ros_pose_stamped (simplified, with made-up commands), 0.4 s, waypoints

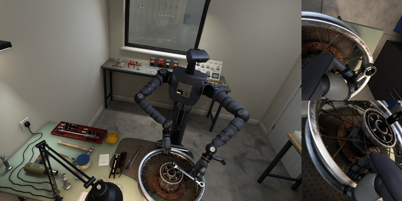R 487 52 99, -11 -8 -99, 81 56 -13, 16, tips 21 34 123, 22 64 125, 4 66 126, -12 62 121, -27 59 109. L 702 314 212, 95 -29 -12, 9 -9 99, 0, tips 18 -39 123, 21 -53 126, 6 -53 125, -13 -53 121, -27 -47 108. Base. Camera 1413 247 1157, -78 -32 -54, -45 89 11
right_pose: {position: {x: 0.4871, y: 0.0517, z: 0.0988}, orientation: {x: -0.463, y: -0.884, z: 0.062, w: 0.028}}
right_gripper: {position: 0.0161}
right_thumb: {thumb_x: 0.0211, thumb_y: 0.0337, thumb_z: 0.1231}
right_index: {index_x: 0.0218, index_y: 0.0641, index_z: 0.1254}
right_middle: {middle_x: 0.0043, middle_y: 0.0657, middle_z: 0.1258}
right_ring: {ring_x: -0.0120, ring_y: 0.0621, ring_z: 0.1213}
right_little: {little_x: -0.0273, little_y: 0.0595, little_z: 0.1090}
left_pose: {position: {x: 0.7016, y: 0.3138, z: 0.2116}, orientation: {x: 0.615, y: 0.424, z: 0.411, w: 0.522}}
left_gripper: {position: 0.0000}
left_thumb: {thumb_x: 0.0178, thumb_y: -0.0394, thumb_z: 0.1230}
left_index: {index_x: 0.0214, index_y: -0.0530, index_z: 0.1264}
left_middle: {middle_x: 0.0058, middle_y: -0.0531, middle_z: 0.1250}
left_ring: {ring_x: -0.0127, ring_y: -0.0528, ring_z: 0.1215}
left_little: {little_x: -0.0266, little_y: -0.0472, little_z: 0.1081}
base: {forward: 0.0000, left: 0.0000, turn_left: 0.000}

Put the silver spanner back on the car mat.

right_pose: {position: {x: 0.4864, y: 0.0504, z: 0.0974}, orientation: {x: -0.464, y: -0.882, z: 0.077, w: 0.040}}
right_gripper: {position: 0.0007}
right_thumb: {thumb_x: 0.0221, thumb_y: 0.0697, thumb_z: 0.1041}
right_index: {index_x: 0.0198, index_y: 0.0411, index_z: 0.1164}
right_middle: {middle_x: 0.0043, middle_y: 0.0527, middle_z: 0.1208}
right_ring: {ring_x: -0.0117, ring_y: 0.0579, ring_z: 0.1201}
right_little: {little_x: -0.0273, little_y: 0.0594, little_z: 0.1090}
left_pose: {position: {x: 0.7010, y: 0.3172, z: 0.2127}, orientation: {x: 0.612, y: 0.427, z: 0.408, w: 0.526}}
left_thumb: {thumb_x: 0.0222, thumb_y: -0.0821, thumb_z: 0.0946}
left_index: {index_x: 0.0181, index_y: -0.0226, index_z: 0.1100}
left_middle: {middle_x: 0.0050, middle_y: -0.0402, middle_z: 0.1179}
left_ring: {ring_x: -0.0118, ring_y: -0.0470, ring_z: 0.1190}
left_little: {little_x: -0.0267, little_y: -0.0472, little_z: 0.1081}
